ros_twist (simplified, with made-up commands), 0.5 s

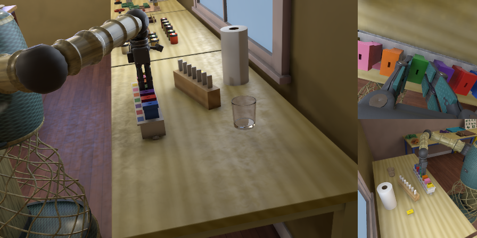R 647 -102 117, 0 0 -100, 15 -99 0, 30. Camera 801 -1383 604, -3 89 -45, 99 -2 -11

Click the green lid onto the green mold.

twist: {linear: {x: 0.000, y: 0.000, z: 0.000}, angular: {x: 0.00, y: 0.00, z: 0.00}}
gripper: {position: 0.044}
